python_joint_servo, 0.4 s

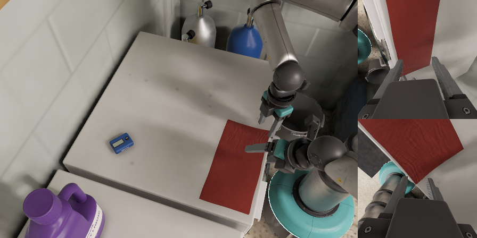R joints 102 59 -121 137 80 -71 79, 268 -174 895, -1 0 -100, -1 -100 0, 40. L joints 97 26 -107 113 85 -43 133, 363 -89 951, 10 -51 -85, 68 -59 44, 60. Torso joints 249. Camera 710 142 1684, -23 -49 -84, -90 44 -1
right.servo_j([1.788, 1.032, -2.114, 2.392, 1.388, -1.247, 1.373])
right.gripper.move(0.040)
left.servo_j([1.697, 0.459, -1.872, 1.973, 1.488, -0.758, 2.324])
left.gripper.move(0.060)
torso.move(0.249)

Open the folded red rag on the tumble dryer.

right.gripper.move(0.070)
